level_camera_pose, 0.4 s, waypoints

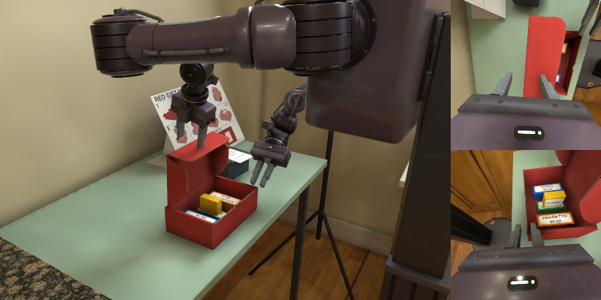R 104 534 1036, -41 64 -65, -85 0 53, 20. L -89 387 1000, -12 95 27, 82 25 -52, 58. Base. Camera 632, 1 39 92, 100 -1 0
R526633509459564435415500553020 L478597500488595527582525448058 B500500500

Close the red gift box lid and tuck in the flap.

R525634509459564435415500553020 L478597500488595528582525448058
